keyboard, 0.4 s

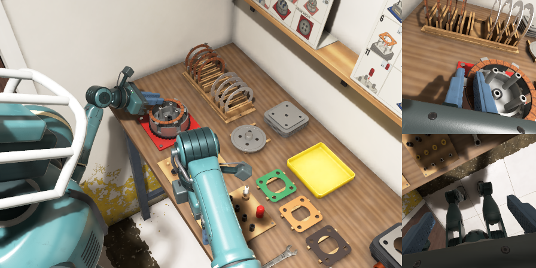R -9 759 454, 0 100 0, 32 0 -95, 110. L -144 970 1003, 75 48 45, 52 0 -86, 16. Base. Camera 1047, 0 75 66, 100 0 0

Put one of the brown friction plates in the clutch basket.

L> d7 r2 s1 j1 x16
